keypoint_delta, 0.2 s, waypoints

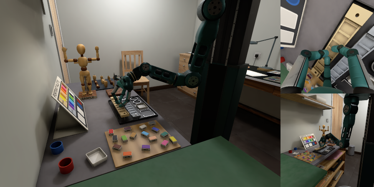R -128 362 771, -41 89 -18, 83 45 34, 17, tips 0 -4 145, 19 11 152, -21 12 153. Base. Camera 1215, 0 37 93, 100 1 0

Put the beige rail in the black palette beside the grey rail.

R500504500512507505488493495t500500500i478487487m522487488 B500500500
